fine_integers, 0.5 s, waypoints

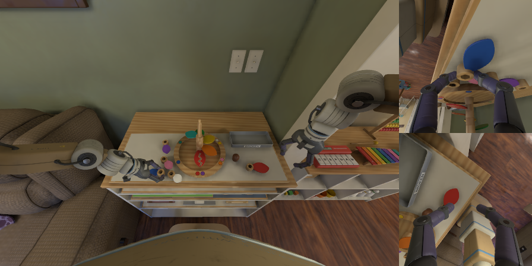R 370 -364 164, 0 0 -100, -86 -52 0, 43, tips 0 -30 146, 0 29 147. L 371 186 34, 25 -43 -87, 86 50 0, 25, tips 0 21 145, 0 -21 146. Base. Head 0 49. Camera 95 0 634, 66 0 -75, 0 -100 0
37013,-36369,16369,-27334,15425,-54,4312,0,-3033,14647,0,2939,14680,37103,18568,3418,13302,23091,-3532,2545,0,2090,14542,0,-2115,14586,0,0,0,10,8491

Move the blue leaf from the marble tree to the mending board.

36998,-36376,16359,-27330,15421,-43,4329,0,-3053,14649,0,2974,14687,37120,18564,3327,13272,23097,-3518,4268,0,2986,14571,0,-2971,14627,2,-7,-2,24,8483
